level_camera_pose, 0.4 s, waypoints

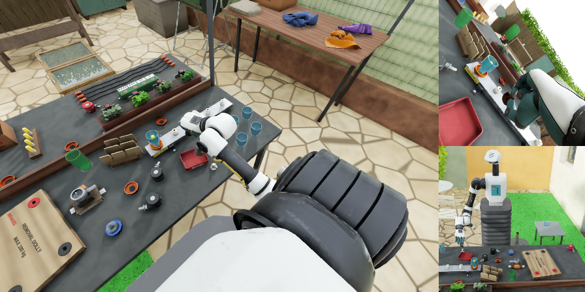R -124 579 490, -20 91 36, -83 -36 43, 2, tips 18 34 106, 18 57 108, 6 44 68, -10 42 60, -21 41 54. Base. Head -43 54. Camera 1530, 0 81 58, 100 0 0
R469645372480591536417464543002t500500500i500500500m500500500r500500500l500500500 B500500500 E500500

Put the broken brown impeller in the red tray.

R469661364480592534406472520000t500502499i501497499l500500499
